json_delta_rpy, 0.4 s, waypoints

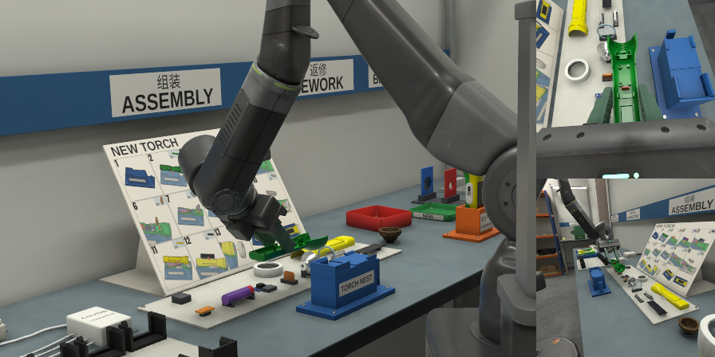R 429 356 902, 58 -42 -70, -58 -81 0, 35. Base. Camera -919 222 1240, 98 11 -16, 10 -99 -4

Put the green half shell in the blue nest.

{"arm": {"position": {"x": 0.7, "y": -77.1, "z": 16.4}, "rotation": {"roll": -0.1, "pitch": -0.2, "yaw": -0.6}, "grip": 0.29}}
